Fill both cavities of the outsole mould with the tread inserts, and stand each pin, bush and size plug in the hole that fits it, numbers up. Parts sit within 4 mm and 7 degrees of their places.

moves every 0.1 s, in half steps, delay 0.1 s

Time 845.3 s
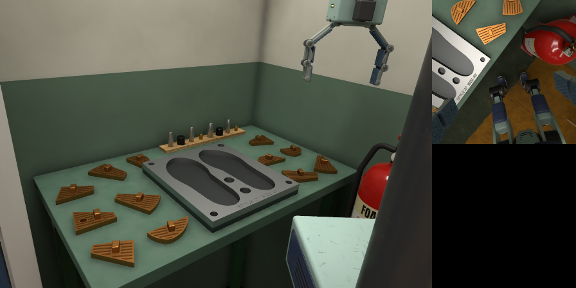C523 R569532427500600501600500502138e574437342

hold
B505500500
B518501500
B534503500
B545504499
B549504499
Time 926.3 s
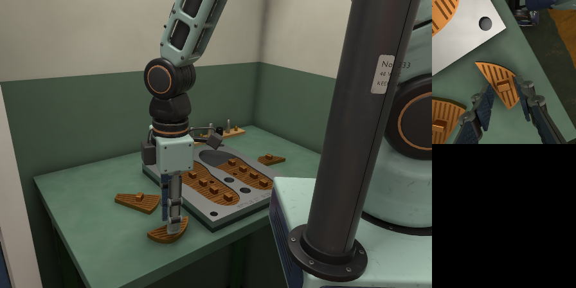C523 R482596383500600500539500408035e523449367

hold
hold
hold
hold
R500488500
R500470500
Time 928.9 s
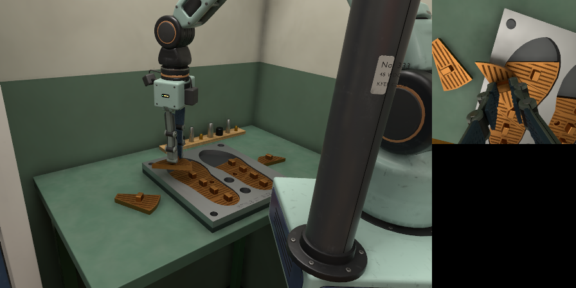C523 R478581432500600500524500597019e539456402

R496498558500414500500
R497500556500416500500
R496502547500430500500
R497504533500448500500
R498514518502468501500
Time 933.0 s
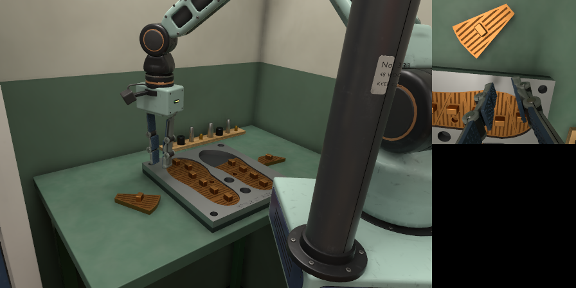C523 R468586428500600500412500547028e539465412

R469500423500460500500
R477506441500468500500
R487518465500482500500
R495526485
R499524497497498501500
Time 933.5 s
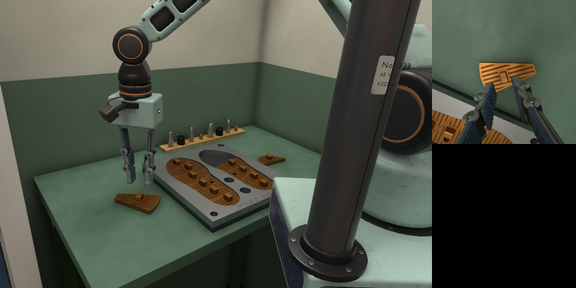C523 R461587409500600501401500515028e532465409

R500516500
hold
R500502500
hold
hold
R500508500
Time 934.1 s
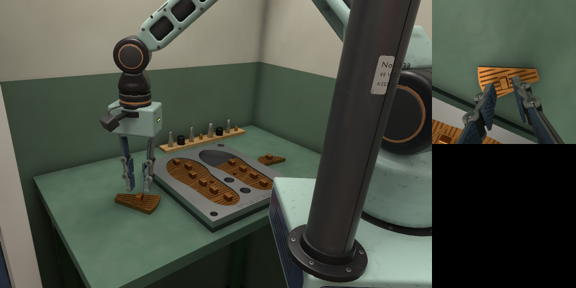C523 R461591408500600500401500514028e530467410

R500516500500502500500
R499522502
R499524502
R500520500
R500514500500500500472
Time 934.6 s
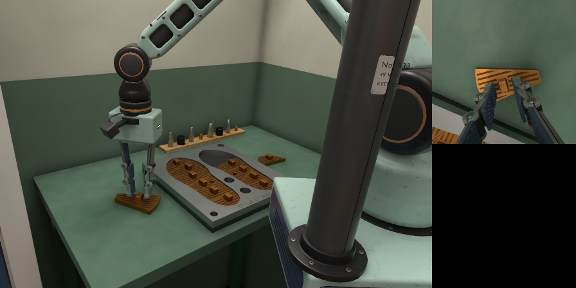C523 R460595409500600500401500515028e529470411

hold
R500502500
hold
hold
hold
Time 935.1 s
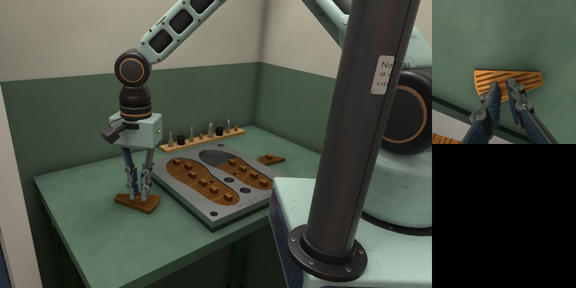C523 R460597409500600500401500515013e528470411

hold
R502488501
R503470503500504500500e517486500
R512440515500518500500
R524420528500536500500
R539428544500558500500
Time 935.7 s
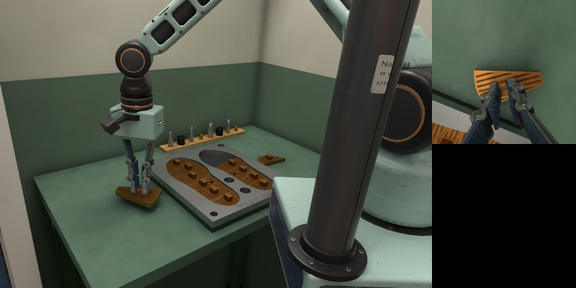C523 R462591410500600500402500521013e532467410

R552452557500576500500
R557478565498586499500
R560494569499590497500
R558500568501590498500
R558498568501590498500
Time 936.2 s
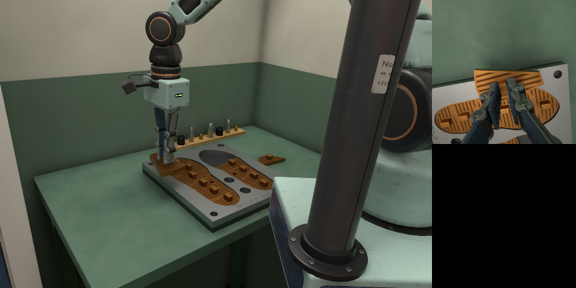C523 R475580425499600499438500578013e543457406

R559498566501586498500
R561500567501588498500
R559500566503588499500
R557498565503588499500
R557502565502588501500
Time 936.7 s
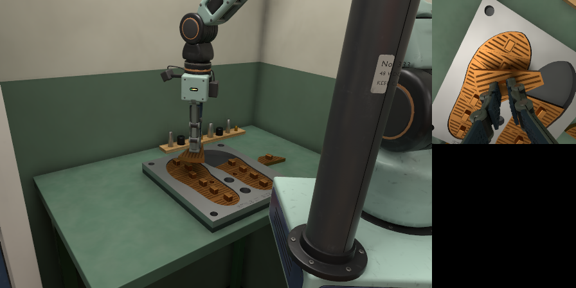C523 R491580443500600500517500598013e548454404

R554508562500580500500
R545518551500566500500
R532528535501548498500
R517530519503524499500
R506528506503508499500
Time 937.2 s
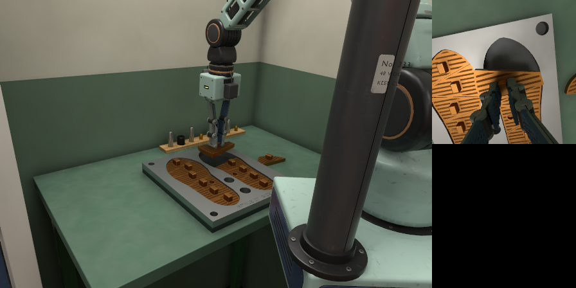C523 R504583458500600500575500566013e548457408

R502518501
R501508498500500500500
hold
R498500499
hold
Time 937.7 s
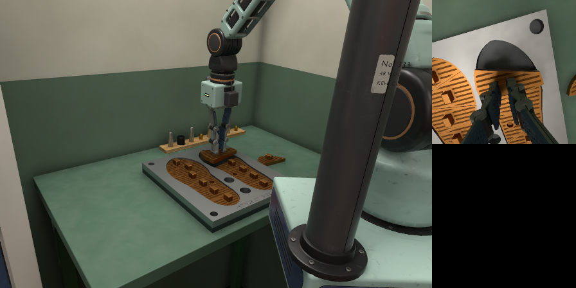C523 R505588459500600501578499563013e547458409

R500500500
hold
R501502498499500502500
R501506498
R500510500
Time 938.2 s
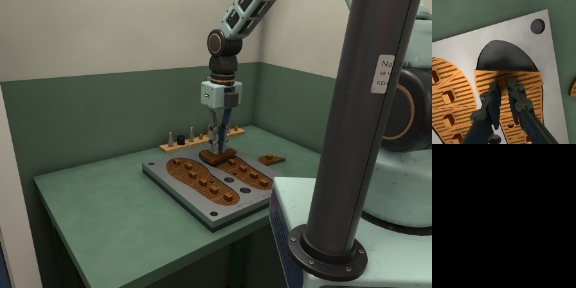C523 R505588459499600501578500563013e547459410

R500510500
R500510500
R500510500
R500510500
R501510498
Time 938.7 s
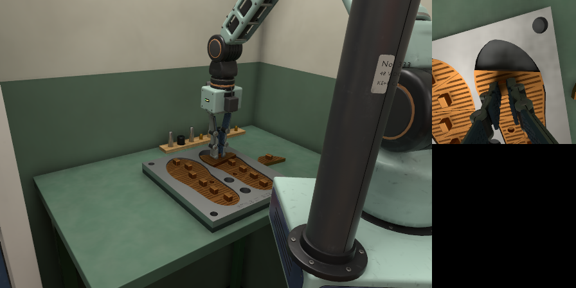C523 R505592459499600500578500563013e547460411

R501510498
R500508500
R500504500
hold
R500500500
hold
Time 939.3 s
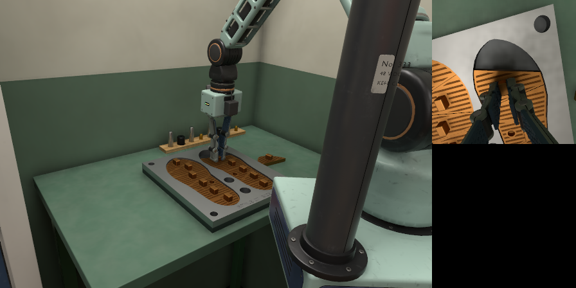C523 R505594459499600501578500563013e546461412

hold
R500502500497500501510
R500502500497500501507
R500500500500500500500
hold
R500494500
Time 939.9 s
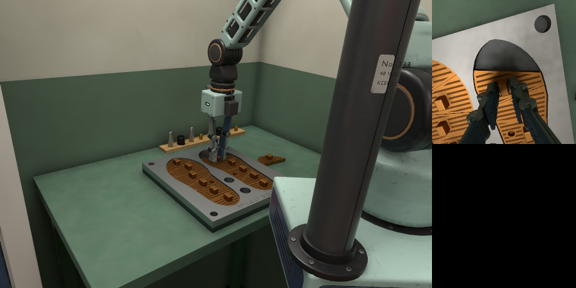C523 R505594459499600500578501563020e546461412

R500482500
R504468501
R513460505
R532466512500496500508
R556482520500492500500
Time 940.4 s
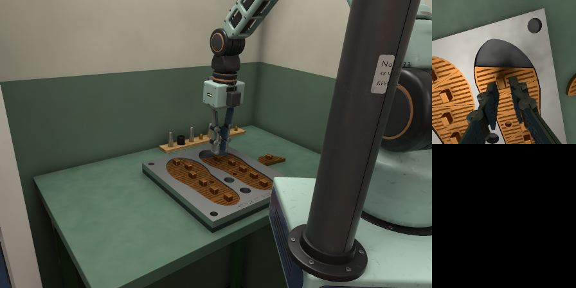C523 R507587460499600500578501563020e548458410

R577494528500490500500
R591500535500488500500
R598500535500486500500
R598500535501486498500
R588500532501488498500
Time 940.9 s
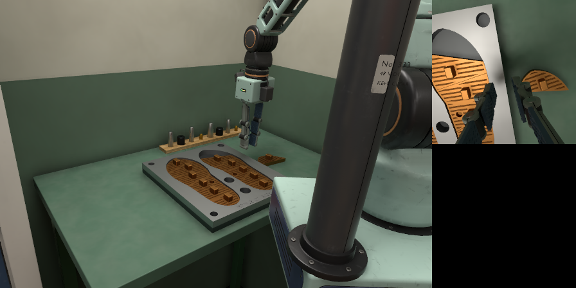C523 R530585468499600500570501571028e561456410

R571502526501490498500
R553510519501492498500
R528520510
R511526506
R501522503
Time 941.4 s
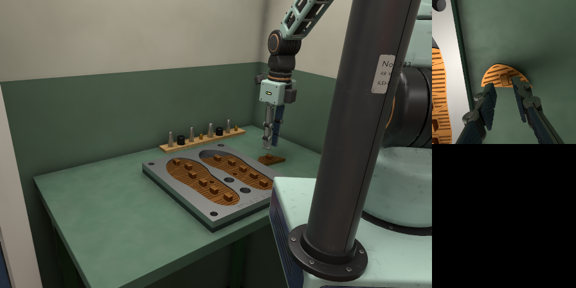C523 R544588473499600501565500576028e569458413

R498514499
hold
hold
hold
R502506501
R502512501
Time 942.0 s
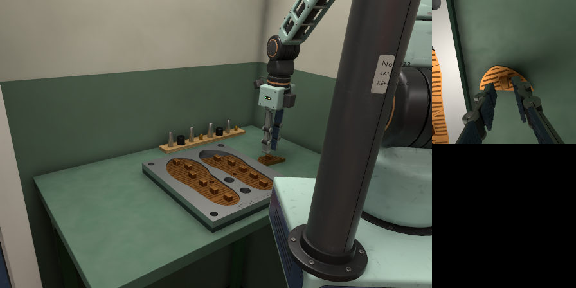C523 R544591473500600501565499576028e568460415

R500518500
R501522498
R501518498
R500510500500500500472
R500506500
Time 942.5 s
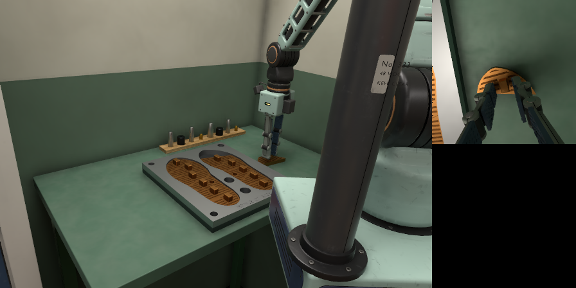C523 R545595473500600501565499576028e568462417

hold
hold
hold
hold
hold
R498488499
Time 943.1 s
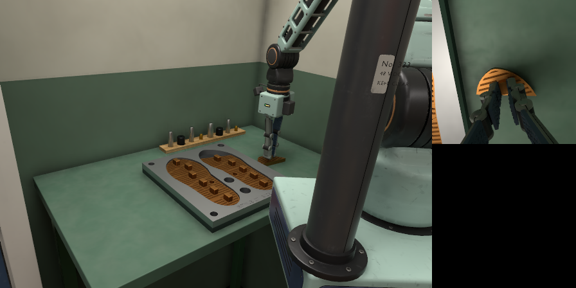C523 R545596473500600501565499576013e568462417

R494470500
R479440499500502500500
R458418498500504500500e494468464
R430428494500508500500
R410452491500512500500
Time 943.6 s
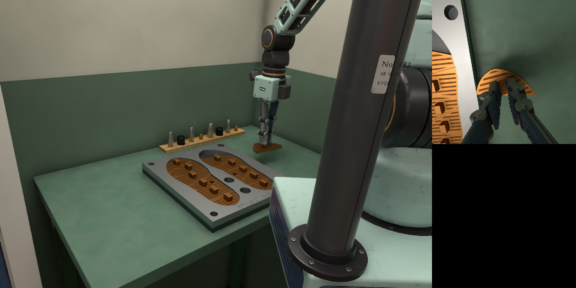C523 R538582473500600501567499574012e567457412

R400480489498514499500
R397492490500512500500
R397500490499512502500
R402502490499512502500
R420506492499510502500
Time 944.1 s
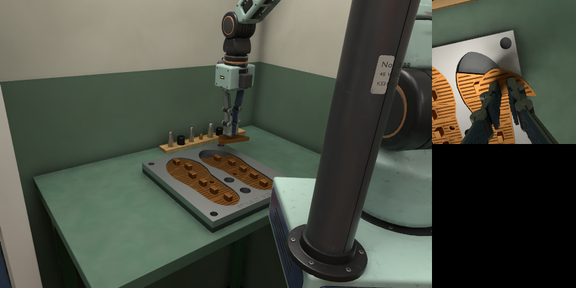C523 R511578470500600500575500566012e555458411

R445514493499508502500
R471528498
R491538501
R498534499
R501522498
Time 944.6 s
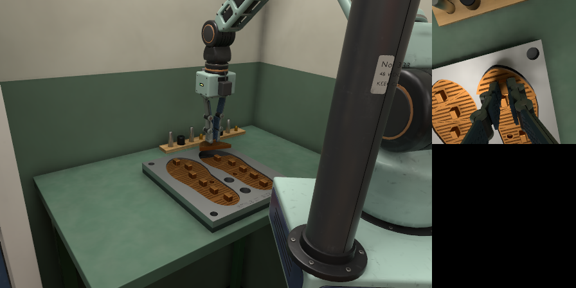C523 R501585469499600500578501562012e547463414

R500508500
hold
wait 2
R502500501
R502504501503500499500
R503508499
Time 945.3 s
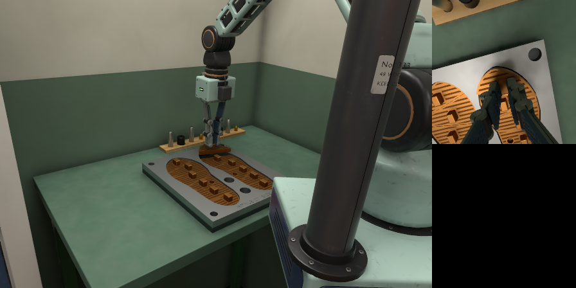C523 R501587469499600500578501563012e546464415

R501510498
R500510500
R500510500
R500510500
R500512500
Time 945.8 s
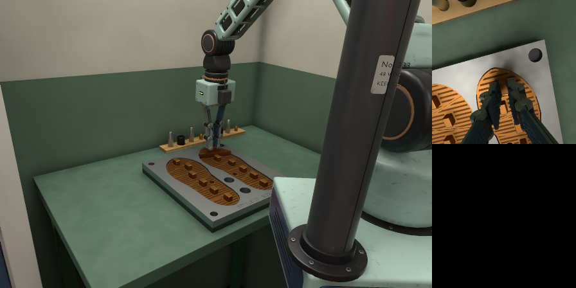C523 R501590469500600501578500563012e545465416

R500512500
R500510500
R500506500
hold
hold
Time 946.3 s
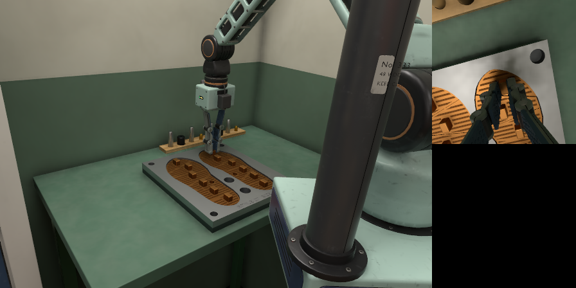C523 R501593469500600501578500563012e545466417

R500500500500500500510
R500500500500500500507
hold
hold
R501498498
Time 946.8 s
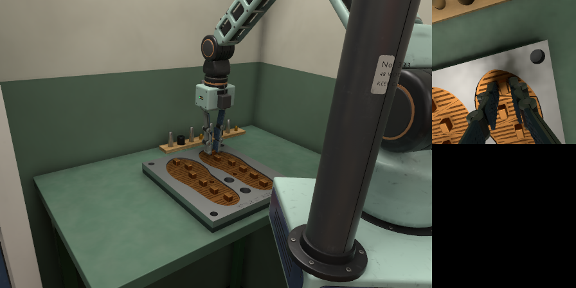C523 R501593469500600501578500563020e545467417

R500486500
R499468502
R502446507
R506438519502500501508
R511456546503500503500
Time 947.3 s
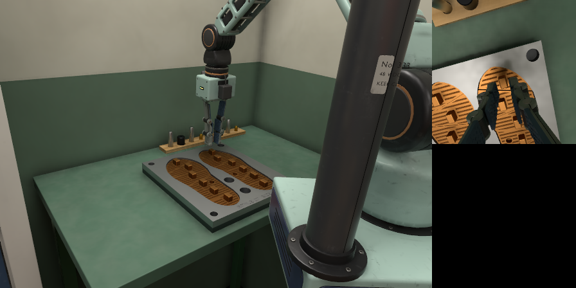C523 R501584470500600501578500563020e546464414

R516482572505500504500
R523498596506500506500
R527500608510500508500
R527500612510500508500
R527502612510500508500
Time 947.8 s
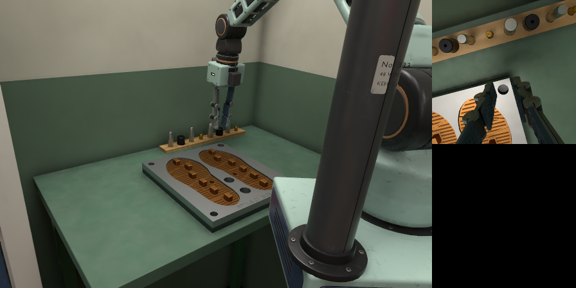C523 R507580493494600507578500563028e551468420

R527502612512500509500
R527500608512500509500
R523500594511500506500
R518502574509500505500
R510504548
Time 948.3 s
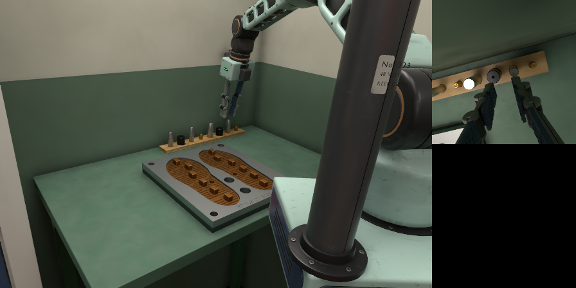C523 R513580520488598515578500563028e555484432

R504504523
R500504506
hold
R500502500
hold
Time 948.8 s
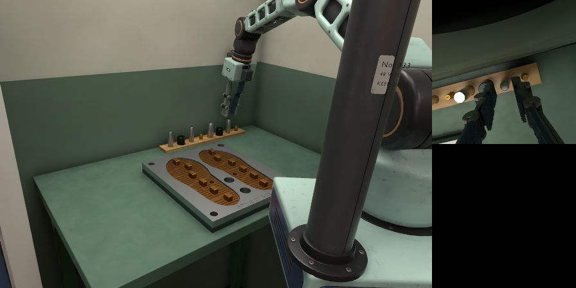C523 R514581525487598516578500563028e555490435

hold
R500510500502500501500
R500520500
R501530498502502501500
R500532500
R500526500
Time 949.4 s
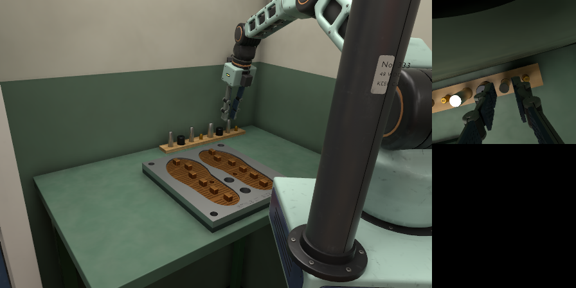C523 R514586525487598517578500562028e555490435

R500518500500500500479
R500510500
R500504500
hold
hold
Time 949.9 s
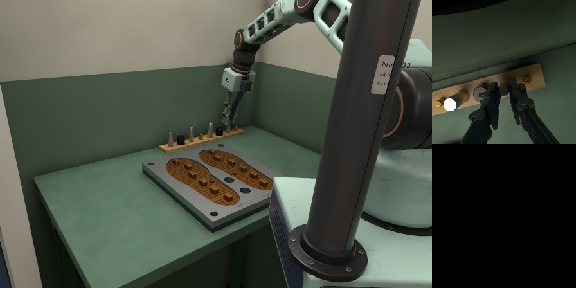C523 R514589525487597518578500562015e555492436

R501490498
R503476492500498500500
R510452474500492500500
R520440450500486500500
R534452419500478500500
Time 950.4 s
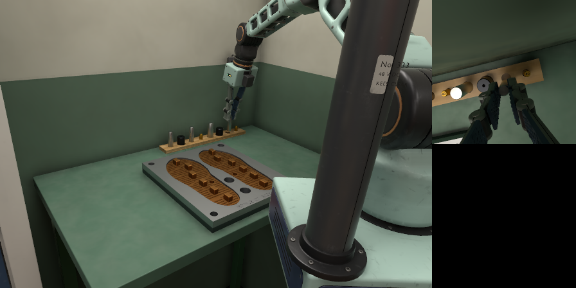C523 R516583521486597518576499565015e557487433

R541478394498472499500
R546494380498468499500e564420442
R549498377496466499500
R549500375496466499500
R548500375496466501500
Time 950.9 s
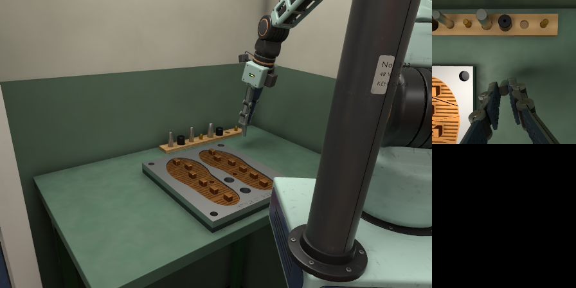C523 R528578492483597514555498583015e571463418

R547500377496466501500
R548500379496466499500
R548500379496468499500
R546500378496468499500
R546498380498466499500
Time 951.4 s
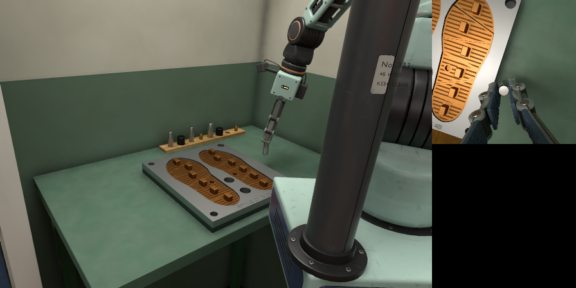C523 R541578458480598508528498596015e583449399

R545500382497466501500
R538500401496472501500
R530502424496480501500
R516508457498488499500
R506512483500494500500
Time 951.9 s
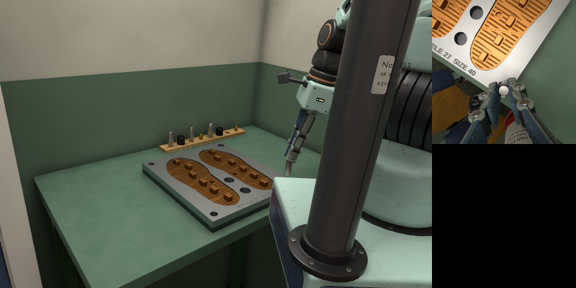C523 R551579432479598502504499600015e587442381

R501512496
R500510500
hold
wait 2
R502502501
R502506501499500502500
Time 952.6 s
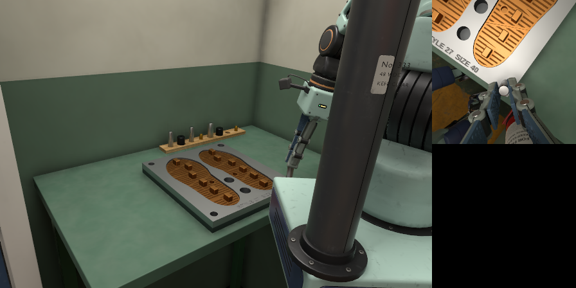C523 R551581431479598502502499600015e589442382

R502508501501500503500
R502510501
R501512498
R500510500
R500510500
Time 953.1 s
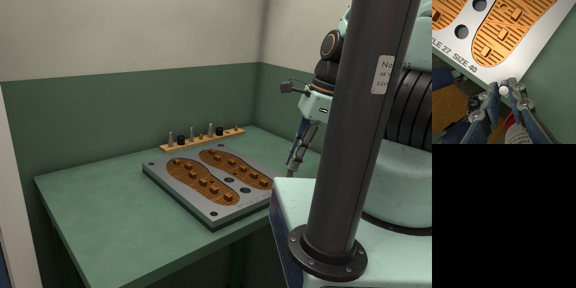C523 R552584431478598502502498600015e590444384

R500510500
R500510500
R500512500
R500508500
hold
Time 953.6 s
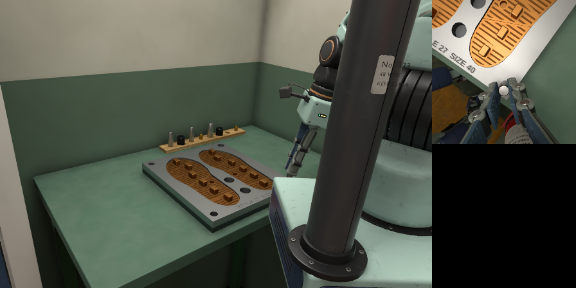C523 R552587431478598502502498600015e591445387

hold
hold
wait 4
R500500500500500500510
R500500500500500500509
hold
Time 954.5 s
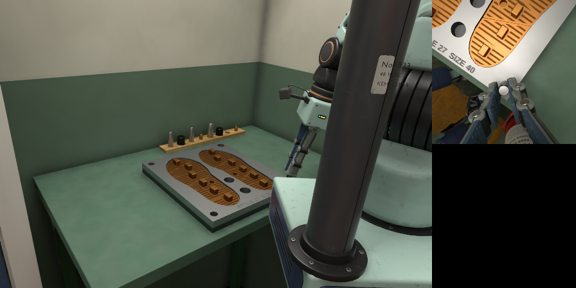C523 R552587431478598502502498600017e591445388

hold
R500498500
R500486500
R500472500
R499460502
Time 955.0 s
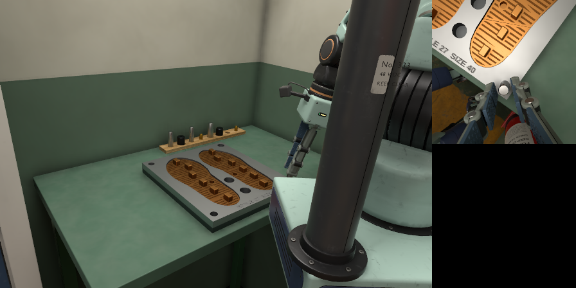C523 R552585431478598502502498600024e591445386

R494458511500502500509
R480476533500510500500
R462492558500518500500
R445500588498526499500
R431500607500534500500
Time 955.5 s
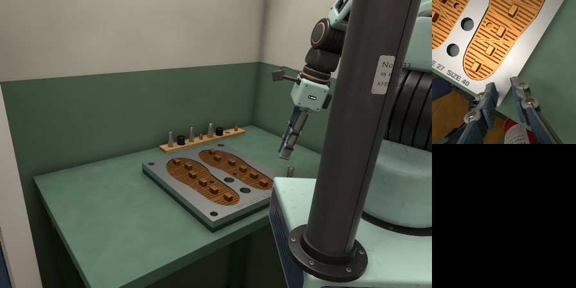C523 R546578440479598504512498599024e587443384

R424502617500536500500
R423500619500538500500
R424500617502538501500
R424500617504538501500
R422500621502538501500
